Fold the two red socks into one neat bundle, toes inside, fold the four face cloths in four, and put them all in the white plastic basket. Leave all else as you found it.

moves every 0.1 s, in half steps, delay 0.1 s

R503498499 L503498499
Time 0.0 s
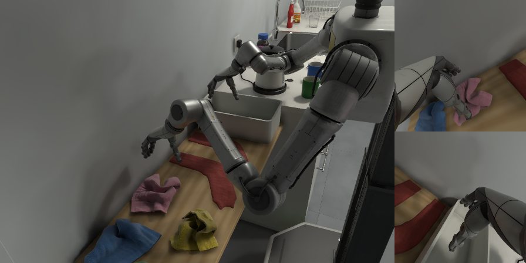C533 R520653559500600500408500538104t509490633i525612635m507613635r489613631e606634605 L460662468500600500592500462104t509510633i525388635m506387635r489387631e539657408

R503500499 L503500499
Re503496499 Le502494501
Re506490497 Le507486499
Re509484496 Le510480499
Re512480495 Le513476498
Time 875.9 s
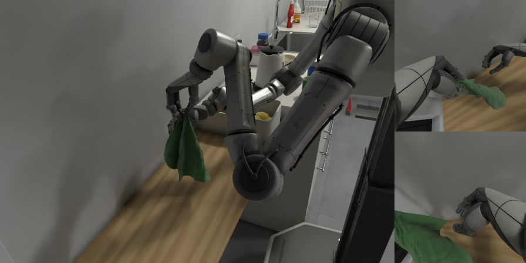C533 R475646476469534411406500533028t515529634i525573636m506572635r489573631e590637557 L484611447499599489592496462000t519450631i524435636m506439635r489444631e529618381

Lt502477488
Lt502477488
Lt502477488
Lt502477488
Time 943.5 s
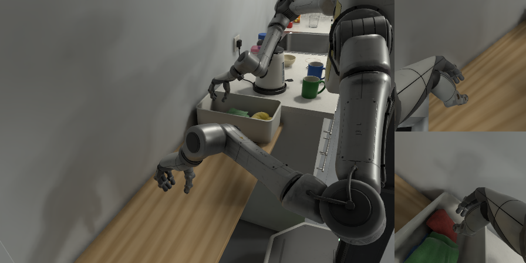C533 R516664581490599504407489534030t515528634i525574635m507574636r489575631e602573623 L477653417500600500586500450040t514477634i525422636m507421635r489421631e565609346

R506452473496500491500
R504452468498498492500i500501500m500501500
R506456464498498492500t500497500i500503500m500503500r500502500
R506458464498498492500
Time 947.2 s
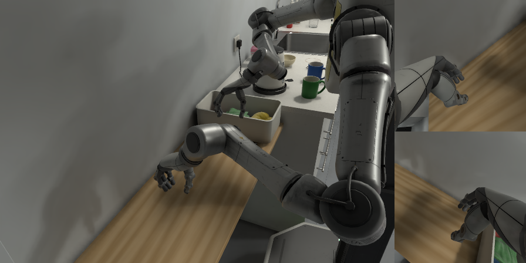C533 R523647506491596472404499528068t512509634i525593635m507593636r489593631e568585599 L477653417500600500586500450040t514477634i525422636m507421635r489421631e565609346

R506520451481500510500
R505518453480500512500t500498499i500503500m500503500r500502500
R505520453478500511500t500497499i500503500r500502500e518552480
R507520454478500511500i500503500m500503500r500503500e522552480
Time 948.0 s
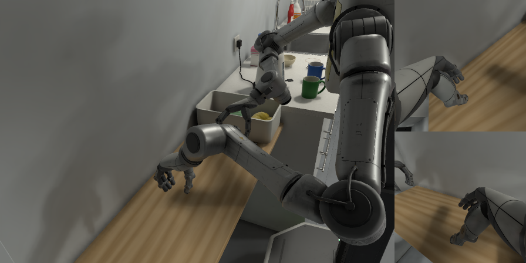C533 R523655483477580444405493530084t510501634i525600635m507601636r489602632e577611588 L477653417500600501586500450040t514477634i525422636m507421635r489421631e565609346

R506516473484500509500e525538484
R503510481487500507500
R503504490
R504500497497500501500
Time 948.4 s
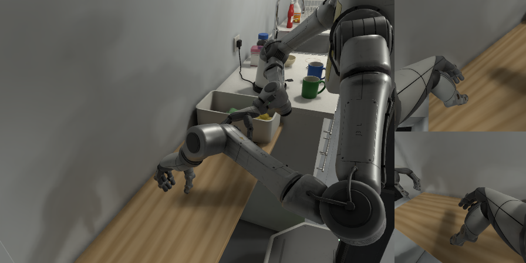C533 R523658477473572436405491531084t510501634i525600635m507601636r489602632e581617586 L477653417500600501586500450040t514477634i525422636m507421635r489421631e564609346

hold
hold
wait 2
R501498503
hold
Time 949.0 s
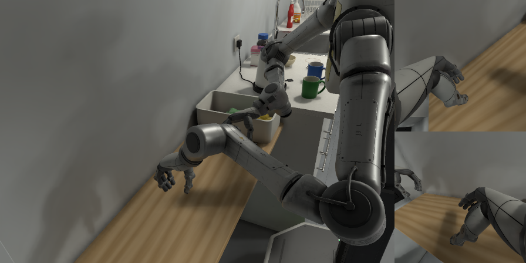C533 R523658477473572436405491531084t510501634i525600635m507601636r489602632e581617586 L477653417500600501586500450040t514477634i525422636m507421635r489421631e564609346

hold
R502498501
hold
hold
R502492508503500499500
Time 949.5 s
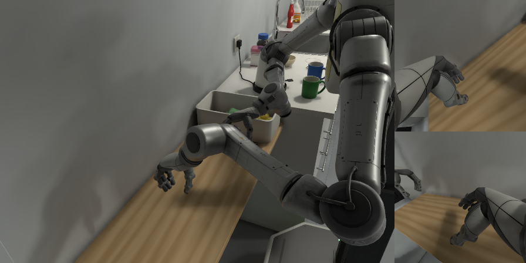C533 R523658477473572436405491531084t510501634i525600635m507601636r489602632e581617586 L477653417500600501586500450040t514477634i525422636m507421635r489421631e564609346

R504486518509500496500
R504480530516500493500
R504476539521500491500t500502500i500499500m500499500r500499500e468450521
R505470546524500490500t500503500r500497500e464440524
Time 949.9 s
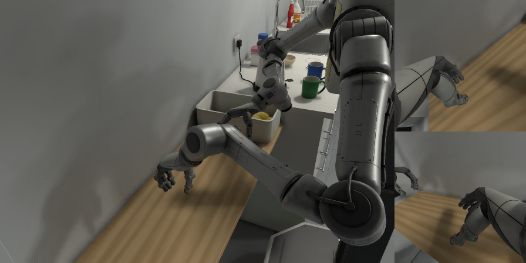C533 R523655483476579443405493530084t510501634i525600635m507601636r489602632e577611589 L477653417500600501586500450040t514477634i525422636m507421635r489421631e564609346

R504468550525500488500t500510501i499495501m500497500e464436524
R502470554525500488500t500501500i500499500e469436524
R502472554525498488500t500505500i500497500r500497500e473436524
R503474557524498490500t500498499i500502499r500499500e479436525
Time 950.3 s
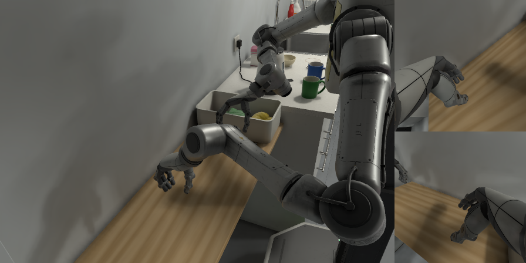C533 R524650494483589458404496529076t511506634i525597636m507599636r489599631e571598595 L477653417500600501586500450040t514477634i525422636m507421635r489421631e565609346

R503478557522500489500t500499500i500501500r500498500e485440524
R503482557519500490500t500508500i500495500m500496499e491442525
R502486558518500492500t500502500i500498500m500499500
R502488558516500493500i500496500m500496500r500497500
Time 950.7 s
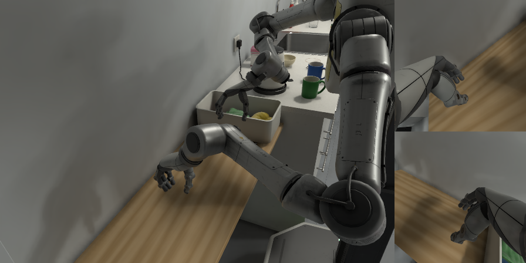C533 R524646506490595471404498528069t512511634i525594636m507596635r489597631e570586600 L477653417500600501586500450040t514477634i525422636m507421635r489421631e565609346

R501492560514500492500t500503500i500498500
R503496561513500493500t500499500i500499500e515458531
R502498563512500495500t500501500i500499500e519460531
R503500565509502496500r500497500e526462532
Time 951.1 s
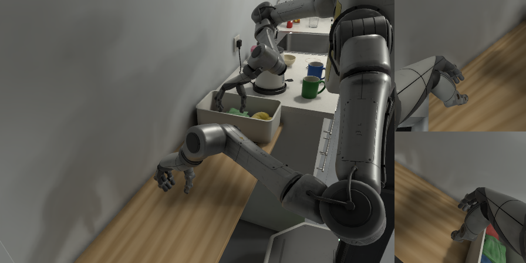C533 R525646519495598480404501528068t512510634i525593636m507594635r489594631e574578607 L477653417500600501586500450040t514477634i525422636m507421635r489421631e565609346

R502500567509502496500t500506500i500497500m500498500
R502500567509502496500t500501500i500499500r500499500
R502500567507500495500t500502500i500496500m500495500r500497500
R500502566507500495500i500499500m500499500r500496500
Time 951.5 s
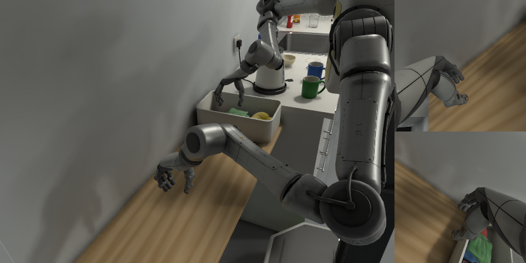C533 R525646534498599485404502529063t512513634i525591636m507592635r489592631e581571614 L477653417500600501586500450040t514477634i525422636m507421635r489421631e565609346

R499502568506502497500t500508500i500496500m500498500e533464527
R501502569506502497500t500501500i500499500m500498500r500499500
R502502567506502497500t500503500i500498500r500498500
R503504565506502497500t501512498i500491499m500494499r500497500
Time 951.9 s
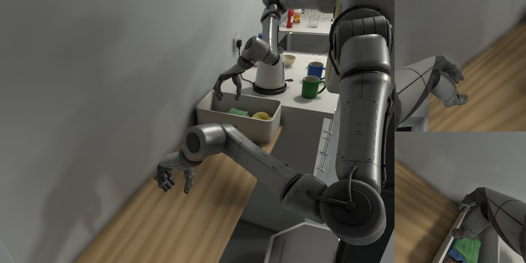C533 R524647548501599490405504530057t513516634i525588636m507589636r489588632e588565619 L477653417500600501586500450040t514477634i525422636m507421635r489421631e565609346

R501506564506502497500t500502500i500497500m500497500
R501506564505502496500t500503500i500498500r500498500e526472514
R500508566505502496500t499497500i500499500m500499500r500498500
R501514569503504495500t500499500m500496500r500497500
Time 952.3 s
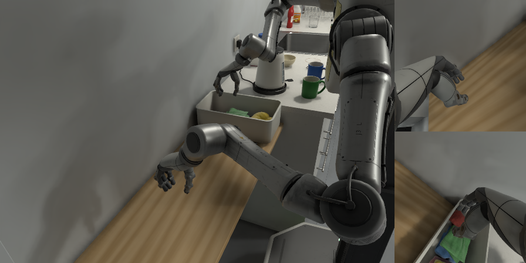C533 R524648562503600494405505532048t514521634i525584635m507586635r489585632e595560623 L477653417500600501586500450040t514477634i525422636m507421635r489421631e565609346

R503522570504504493500t500503500i500497500m500498500r500497500
R502526572502504492500t500500501i500499500r500499500
R502532567502504492500t500501500i500498500m500497500r500497500
R500536557501504494500t500502500m500498500r500497500e508502502
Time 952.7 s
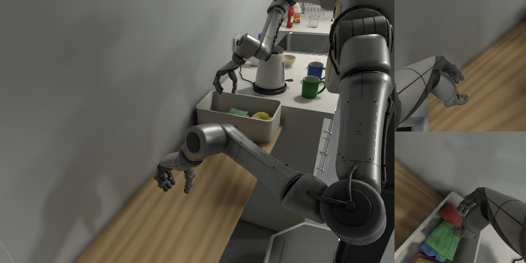C533 R525654576509599495407510534045t514521634i525581635m507583635r489582632e601558625 L477653417500600501586500450040t514477634i525422636m507421635r489421631e565609346

R499540543501504494500t501510498i500494499m500496499r500495500e498508499
R496544528500504496500t500502500i500498500m500498500r500498500e485514494
R497550514498502495500i500500501m500499500r500498500e482524492
R496552507498502495500t500508499i500496500m500497500
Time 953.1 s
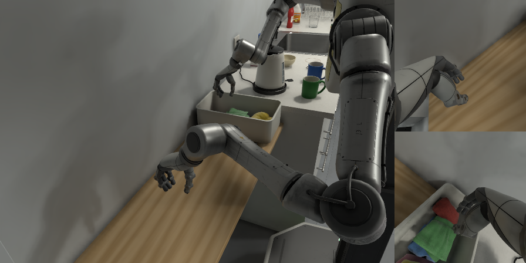C533 R524664583513599494408515536037t514525634i525578635m507579635r489578632e599561624 L477653417500600500586500450040t514477634i525422636m507421635r489421631e565609346

R497552505t500499500i500499500m500499500
R501544503500502500500t500501500i500498500
R502532501500502500500t499495501i500501500m500499500
R503518499
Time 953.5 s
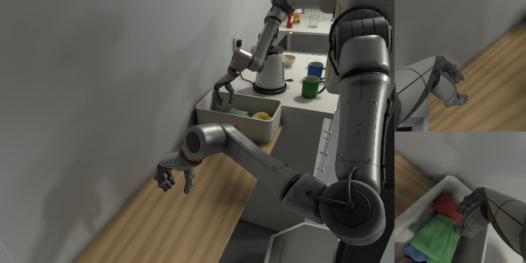C533 R524673584515599493409517538034t515527634i525576635m507578635r489578632e597568622 L477653417500600500586500450040t514477634i525422636m507421635r489421631e564609346

R503504499500500500500
hold
R502498501
hold
R502502501
R500504500501500498500
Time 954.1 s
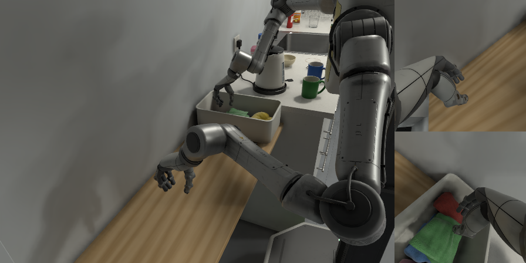C533 R523674584516599493409517537035t514525634i525576635m507577635r489578632e597569622 L477653417500600500586500450040t514477634i525422636m507421635r489421631e564609346

R498508499502500496500
R496512498503498495500
R497514496504498493500
R496514498504498493500
